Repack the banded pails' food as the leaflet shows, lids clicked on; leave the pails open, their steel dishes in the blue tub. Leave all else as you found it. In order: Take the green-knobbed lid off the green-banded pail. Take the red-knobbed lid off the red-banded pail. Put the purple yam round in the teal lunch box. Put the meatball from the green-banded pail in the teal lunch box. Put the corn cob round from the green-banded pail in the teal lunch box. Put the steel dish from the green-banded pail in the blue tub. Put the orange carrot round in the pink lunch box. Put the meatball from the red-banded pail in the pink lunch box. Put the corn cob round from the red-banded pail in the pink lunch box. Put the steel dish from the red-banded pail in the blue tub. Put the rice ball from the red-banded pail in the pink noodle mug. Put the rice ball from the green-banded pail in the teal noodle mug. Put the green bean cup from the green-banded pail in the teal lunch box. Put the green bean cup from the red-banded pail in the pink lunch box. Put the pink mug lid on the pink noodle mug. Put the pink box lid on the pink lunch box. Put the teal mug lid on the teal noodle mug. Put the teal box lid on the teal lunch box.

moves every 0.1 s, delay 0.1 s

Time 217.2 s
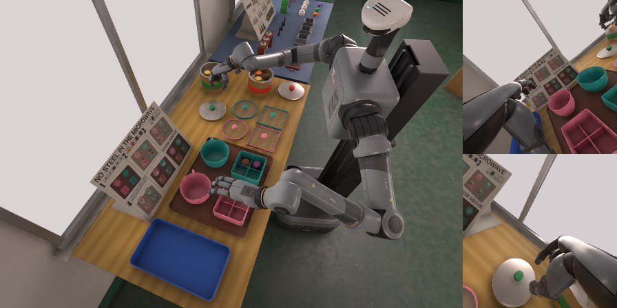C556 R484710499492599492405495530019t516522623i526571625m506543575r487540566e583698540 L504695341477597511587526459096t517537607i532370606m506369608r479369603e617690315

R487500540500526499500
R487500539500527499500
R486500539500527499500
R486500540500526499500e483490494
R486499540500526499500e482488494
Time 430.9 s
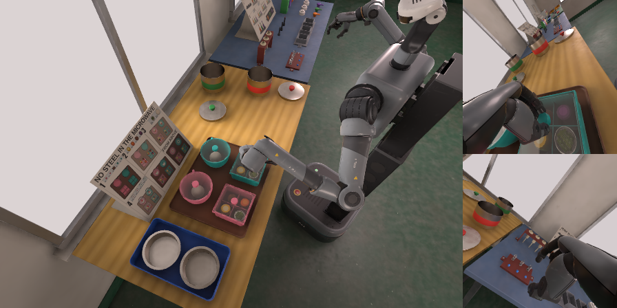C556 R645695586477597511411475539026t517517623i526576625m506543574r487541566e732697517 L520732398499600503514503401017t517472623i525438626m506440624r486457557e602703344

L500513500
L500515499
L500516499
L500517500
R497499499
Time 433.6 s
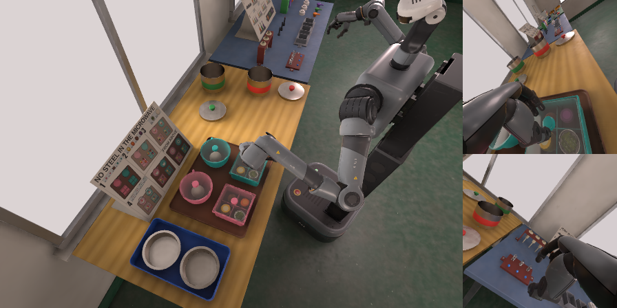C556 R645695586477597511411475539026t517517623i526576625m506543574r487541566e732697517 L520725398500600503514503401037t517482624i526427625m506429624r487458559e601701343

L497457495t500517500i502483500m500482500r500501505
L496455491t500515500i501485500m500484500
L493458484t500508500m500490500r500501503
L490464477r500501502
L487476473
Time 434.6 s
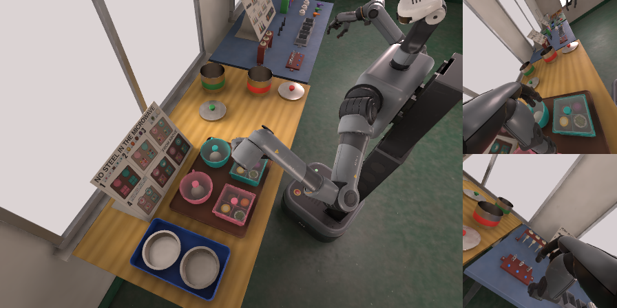C556 R645695586477597511411475539026t517517623i526576625m506543574r487541566e732697517 L512696380500600503514503401081t516502624i528405625m506405625r487460567e589688337

hold
hold
L500500500
hold
hold
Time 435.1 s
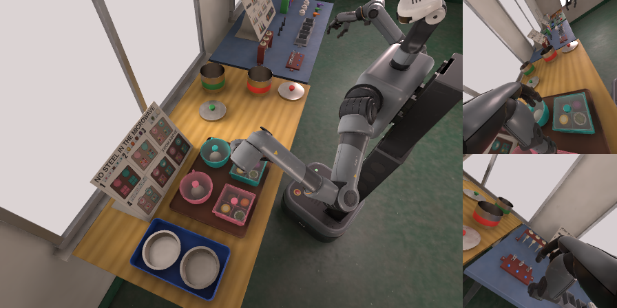C556 R645695586477597511411475539026t517517623i526576625m506543574r487541566e732697517 L511696379500600503514503401081t516502624i528405625m506405625r487460567e589688337

hold
hold
hold
hold
hold
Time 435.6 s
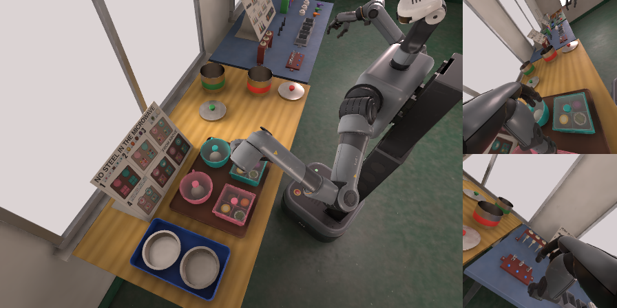C556 R645695586477597511411475539026t517517623i526576625m506543574r487541566e732697517 L511696379500600503514503401081t516502624i528405625m506405625r487460567e589688337

done
